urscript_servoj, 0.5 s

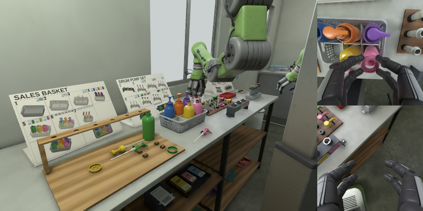R joints 44 -19 43 95 155 115 -153, 434 -459 1021, 45 -12 -88, -26 -97 0, 64, tips 19 -40 146, 18 40 146, -18 40 146, -18 -40 146. L joints -8 -14 69 56 123 144 -107, 493 139 1016, 0 1 -100, 52 -85 -1, 24, tips 19 19 146, 18 -21 146, -18 -24 147, -18 22 146. Torso joints 838. Base. Camera -435 588 1276, 93 -22 -31, -23 -97 0
servoj([0.7670, -0.3294, 0.7530, 1.6561, 2.7048, 2.0111, -2.6749]) # right
rq_move(125) # right
set_thumb([0.019, -0.040, 0.146]) # right
set_index([0.018, 0.040, 0.146]) # right
set_middle([-0.018, 0.040, 0.146]) # right
set_ring([-0.018, -0.040, 0.146]) # right
servoj([-0.1442, -0.2415, 1.2012, 0.9716, 2.1422, 2.5084, -1.8731]) # left
rq_move(206) # left
set_thumb([0.019, 0.019, 0.146]) # left
set_index([0.018, -0.021, 0.146]) # left
set_middle([-0.018, -0.024, 0.147]) # left
set_ring([-0.018, 0.022, 0.146]) # left
set_torso([0.838])
set_base([0.000, 0.000, 0.0000])

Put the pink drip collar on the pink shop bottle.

servoj([0.7670, -0.3286, 0.7524, 1.6553, 2.7057, 2.0105, -2.6747]) # right
rq_move(123) # right
set_middle([-0.018, 0.041, 0.146]) # right
set_ring([-0.018, -0.041, 0.146]) # right
servoj([-0.1602, -0.2513, 1.1529, 1.0118, 2.1859, 2.4655, -1.8317]) # left
rq_move(236) # left
set_thumb([0.019, 0.015, 0.144]) # left
set_index([0.018, -0.014, 0.144]) # left
set_middle([-0.018, -0.015, 0.145]) # left
set_ring([-0.018, 0.014, 0.144]) # left
set_base([0.000, 0.000, -0.0001])
